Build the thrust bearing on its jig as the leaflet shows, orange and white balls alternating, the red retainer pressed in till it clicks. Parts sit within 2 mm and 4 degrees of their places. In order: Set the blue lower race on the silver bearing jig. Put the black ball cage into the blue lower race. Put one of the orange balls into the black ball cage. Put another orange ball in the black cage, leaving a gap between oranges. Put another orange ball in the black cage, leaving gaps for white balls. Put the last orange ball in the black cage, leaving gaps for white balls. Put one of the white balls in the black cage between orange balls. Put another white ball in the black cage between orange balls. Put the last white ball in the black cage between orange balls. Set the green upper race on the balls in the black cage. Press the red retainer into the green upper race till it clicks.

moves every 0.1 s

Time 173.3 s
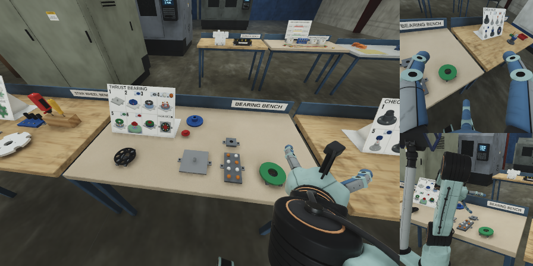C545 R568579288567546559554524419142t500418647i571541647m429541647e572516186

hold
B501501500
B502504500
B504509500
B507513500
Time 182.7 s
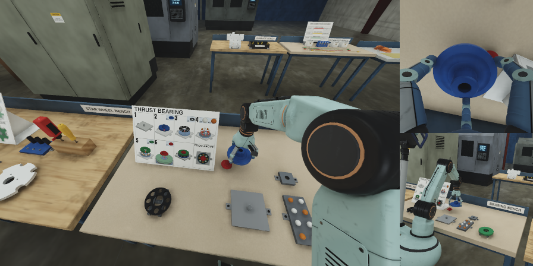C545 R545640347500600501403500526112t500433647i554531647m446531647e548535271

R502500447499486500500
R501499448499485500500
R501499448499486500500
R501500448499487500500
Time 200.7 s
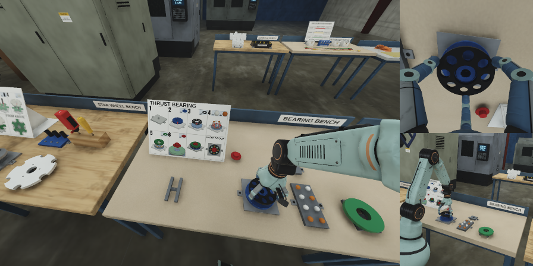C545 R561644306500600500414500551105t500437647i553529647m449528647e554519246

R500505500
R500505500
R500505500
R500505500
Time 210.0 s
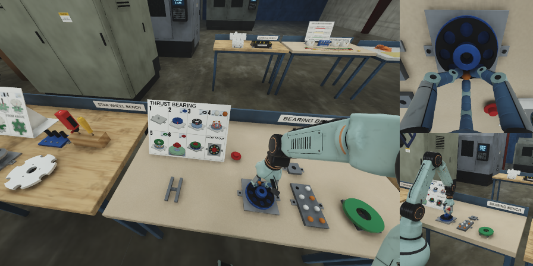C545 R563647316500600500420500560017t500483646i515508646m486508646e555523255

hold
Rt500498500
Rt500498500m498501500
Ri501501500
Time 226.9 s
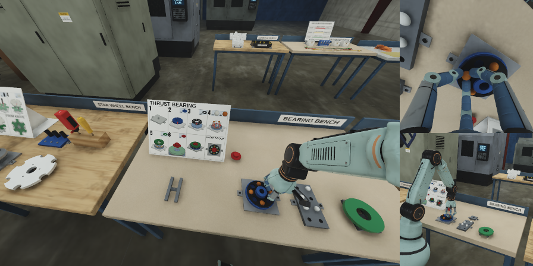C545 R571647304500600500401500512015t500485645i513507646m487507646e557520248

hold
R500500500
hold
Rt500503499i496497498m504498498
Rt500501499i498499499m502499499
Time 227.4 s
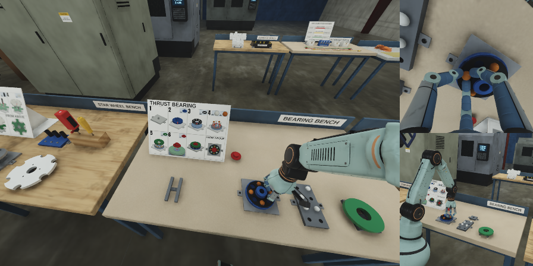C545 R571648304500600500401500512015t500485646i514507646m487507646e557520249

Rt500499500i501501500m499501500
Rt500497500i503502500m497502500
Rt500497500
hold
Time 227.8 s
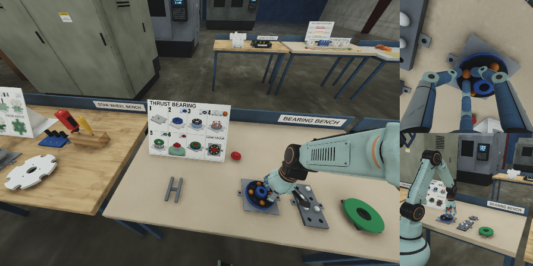C545 R571648304500600500401500512021t500482646i516509646m484509646e557520249

R500499500i502501500m498501500
R501492500t500498501m498501501
R503485500i501501500
R515481499500499500500
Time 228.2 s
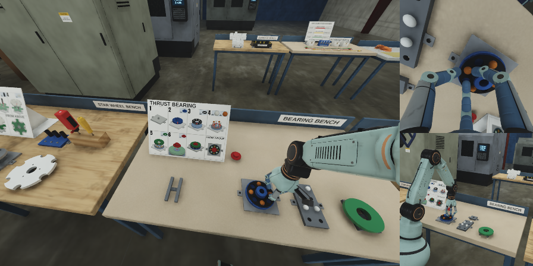C545 R573643304500600500401500512025t500480646i518510646m482510647e557519246

R528482498500497501500i501501500
R541492498500495501500
R549502499500494500500
R551509498500494499500
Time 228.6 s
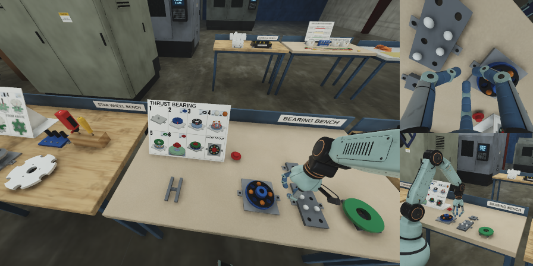C545 R591641304499600500400499505026t500480646i518511646m482510647e561520246

R549512498500495499500
R538518498500496499500
R526524498500497499500
R514523499
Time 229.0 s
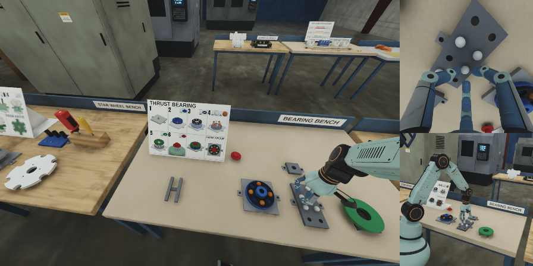C545 R606649303499600500400499499026t500480646i518511646m482510647e570525252

R504517500
R500509500
R499503500
hold
hold
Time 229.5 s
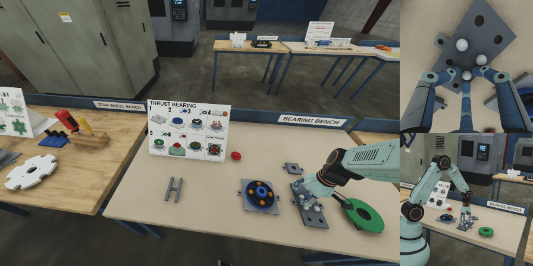C545 R606652303500600500400500499026t500480646i518511646m482510646e572527254

Rt500505500i496498500m504498500
hold
Rt500505500m504498500
Rt500504500i496498500m504498500
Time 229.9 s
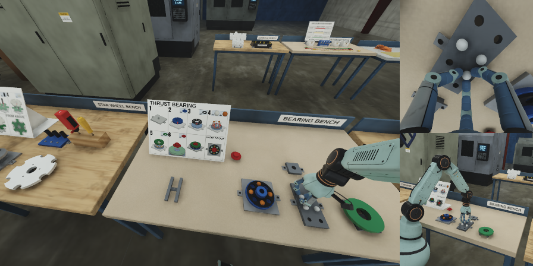C545 R606652303500600500400500499018t500484647i515509646m486508647e572527254

Rt500501500i496498500
Rt500502499i497498499m503498499
Rt500505497i493496496m507496496
Rt500509496i490494494m511494494
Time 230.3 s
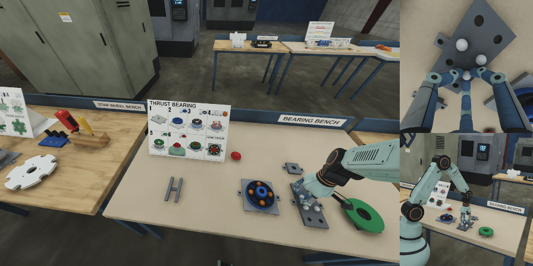C545 R606652303500600500400500499015t500485646i514508646m487507646e572527254

R500499500
R500491500
R498483501500499500500
R489476502500494500500
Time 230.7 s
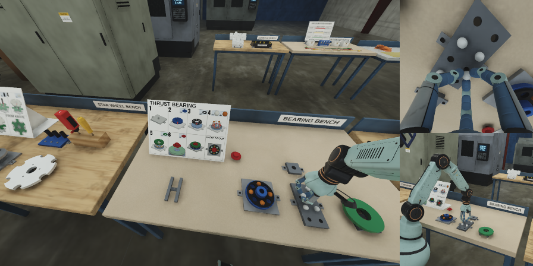C545 R605647303500600500400500497014t500486646i514508646m487507646e570525252

R480474505500488500500
R473481507500484500500
R471490507500482501500
R472494507500482501500
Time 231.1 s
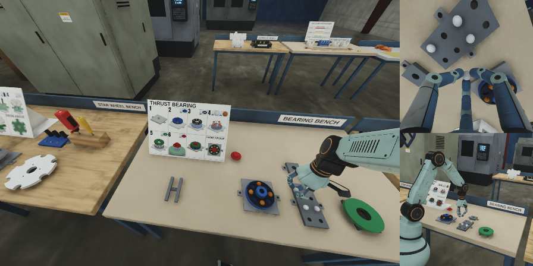C545 R594640306500600500404500474014t500486646i514508646m487507646e564521248

R473496507500483500500
R472497507500482500500
R470497507500482501500
R467498508500483501500
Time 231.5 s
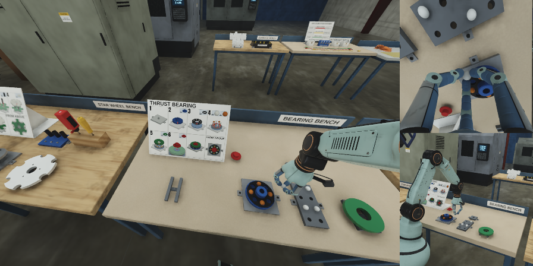C545 R581639309500600500414500449014t500486646i514508646m487507646e560520247

R464501509500484500500
R470511507500490500500
R480519505500496501500
R490519503
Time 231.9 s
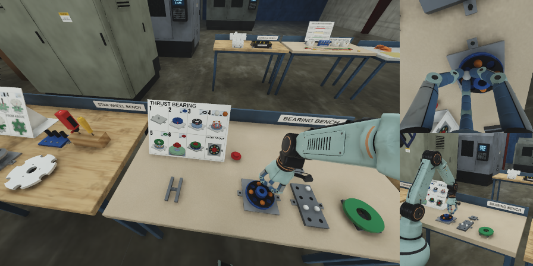C545 R570644312500600500421500438014t500486646i514508646m487507646e557521250

R497514501
R500508499
hold
R500500500
hold
Rt500506497i493495496m507496496
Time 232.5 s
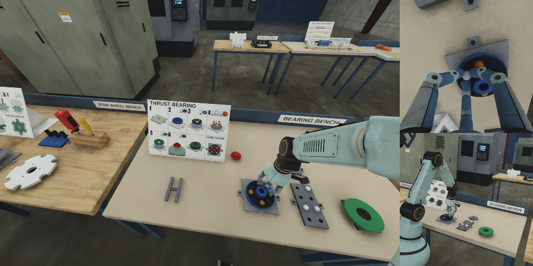C545 R569647312500600500421500438014t500486646i514508646m487507646e557522253

Rt500502499i498498499m502499499
Rt500499500i501501500m499501500
Rt500497500i503502500m497502500
Rt500495500i504502500m496502500
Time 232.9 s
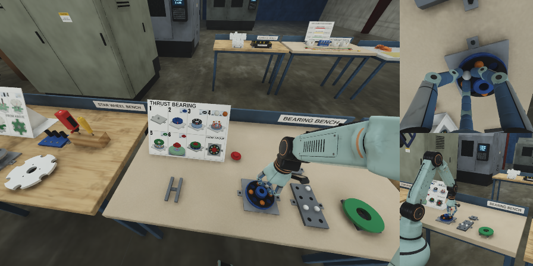C545 R569647312500600500421500438019t500484646i516509646m485508646e557522253

Rt500496500
Rt500497500i501501500
hold
R500499500m499501500
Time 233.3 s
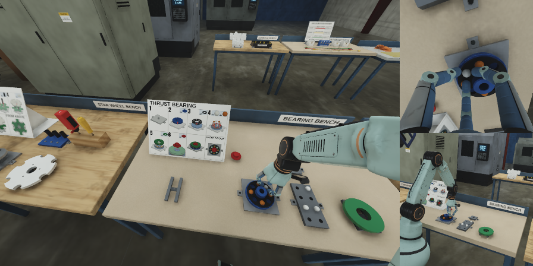C545 R569647312500600500421500438024t500480646i517510646m483510646e557522252

R500493500
R502486499i501500500
R512482494500503500500t500499500
R523482488500506500500
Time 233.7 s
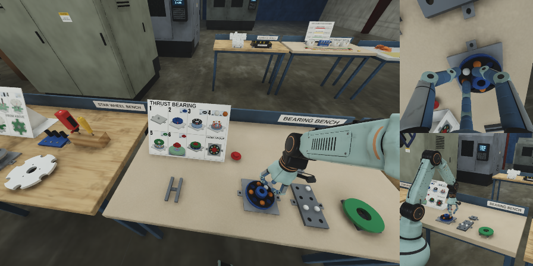C545 R573641310500600500420500441025t500479646i518510646m482510646e557520249

R533490482500511500500
R538500479500515500500
R539506479499516499500
R538507479499516499500
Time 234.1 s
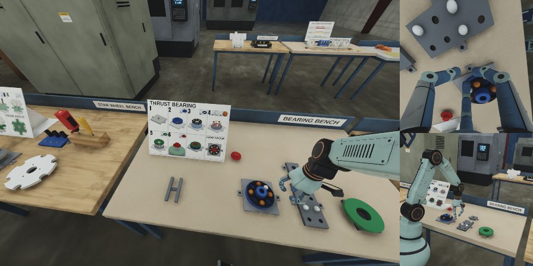C545 R589641301500600500409500459026t500479646i518510646m482510646e560519244

R539508478500516500500
R538510479500515500500
R530517484499511499500
R519523489499506499500
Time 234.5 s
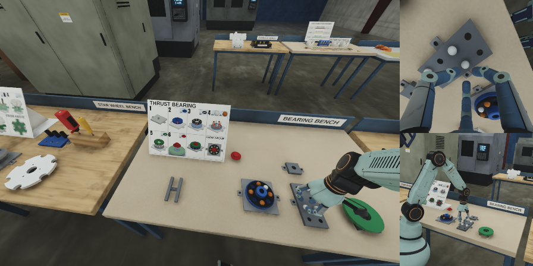C545 R603647293499600500403499478026t500479646i518510646m482510646e567521246

R509522495
R503516498
R500508500
R499502500
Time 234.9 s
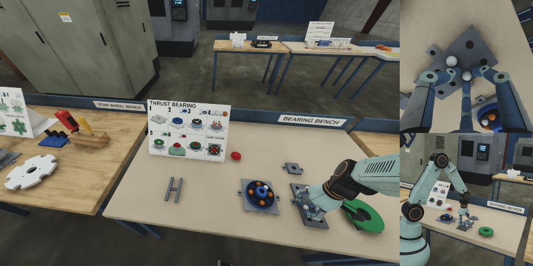C545 R605652292500600500402500478026t500479646i518510646m482510646e570524249

hold
hold
Rt500504500i496498500m503498500
hold
Rt500504500m504498500
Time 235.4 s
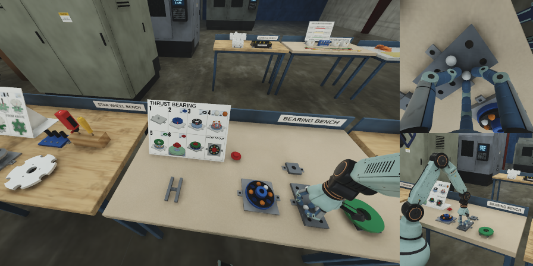C545 R605652292500600500402500478021t500482646i516509646m484509646e570523249

Rt500504500i496498500m504498500
Rt500504500i496498500m504498500
Rt500502499i497498498m503498498
Rt500504497i493496496m506496496
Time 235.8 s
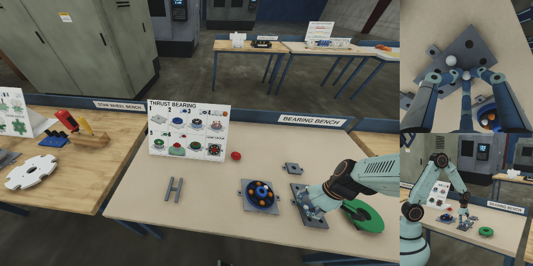C545 R605652292500600500402500478016t500484647i514508647m486508647e570523249

Rt500507496i490494494m510494494
R500499500m509495495
R500491500
R498482501
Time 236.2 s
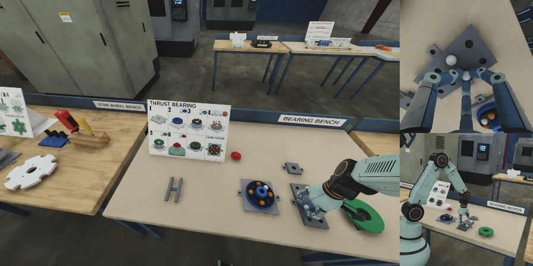C545 R605651292500600500402500478014t500485646i513507646m487507646e569523248

R488476505500501500500
R476474510
R465481515500502500500
R457490519
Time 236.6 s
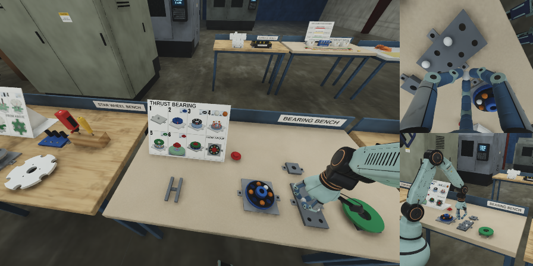C545 R596641296500600500402500480014t500485646i513507646m487507645e563519243

R454495520500502500500
R454496520500503501500
R454496520500503501500
R454497520500502501500
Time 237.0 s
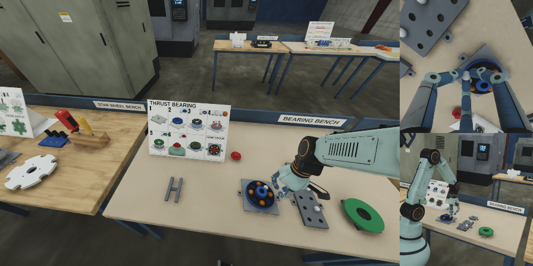C545 R575639305501600500401500484014t500485646i513507646m487507645e557518244

R455499520500502501500
R457502519
R468511514
R480520508
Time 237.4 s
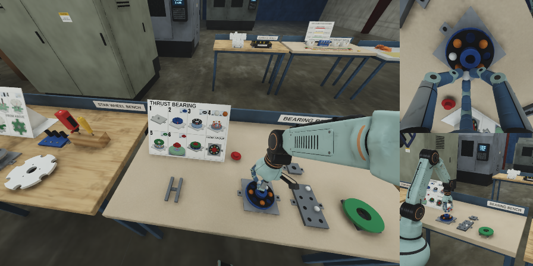C545 R558640312500600499401500486014t500485646i513507646m487507645e553520249

R491520504
R498514501
R500507500
hold
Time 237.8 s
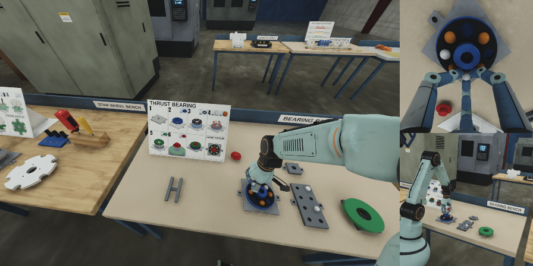C545 R555647314500600499401500486014t500485646i513507646m487507645e552522253

hold
Rt500505498i494496497m506497497
Rt500502499i498499499m502499499
Rt500499500i501501500m499501500
Rt500497500i503502500m497502500
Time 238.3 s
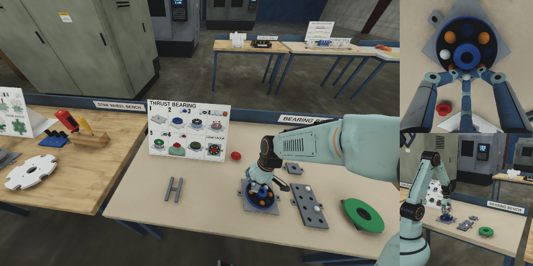C545 R555647314500600500401500486017t500484646i514508646m486508646e553522253

Rt500497500
hold
R500499500i502501500m498501500
R501493500t500498501m498501501
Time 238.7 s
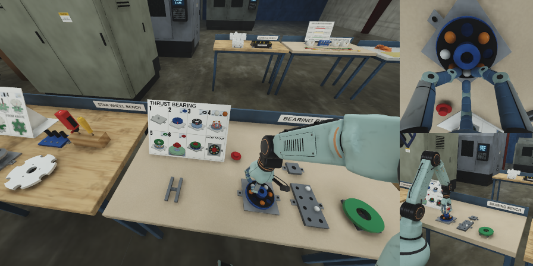C545 R555646313500600500401500486022t500481646i516510646m484509646e553522253

R503486499i502501501
R512481495500501500500
R524481491500502500500
R535489487500503500500
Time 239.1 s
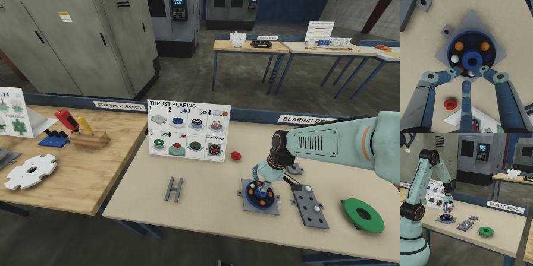C545 R563639311499600500401500488025t500480647i518510647m482510646e554519247

R542499484500505500500
R545504483500506499500
R545504483500507499500
R546504483500508499500
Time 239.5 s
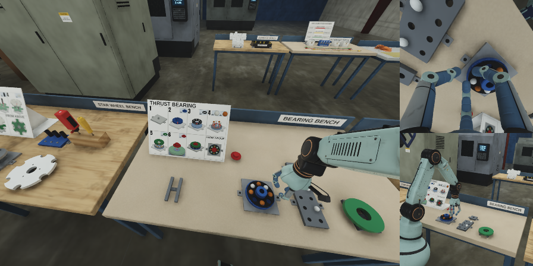C545 R582640304499600501400499497025t500480647i518510647m482510646e558519244

R546504483499508499500
R546504483499507500500
R546505483500507500500
R546506483500506499500
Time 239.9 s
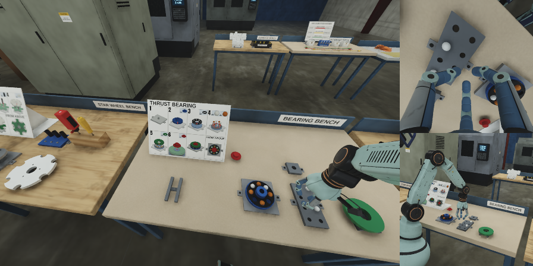C545 R602642296499600500400499508025t500480647i518510647m482510646e565520245

R543509483500505499500
R533516487500503499500
R522522492
R510521496
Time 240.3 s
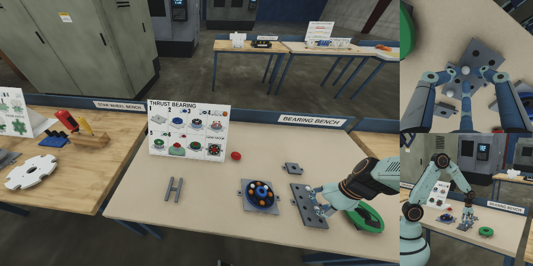C545 R615650291499600500401499512025t500480647i518510647m482510647e573524248

R502515499
R500508500
R500502500
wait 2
Rt500505500i496497500m504498500
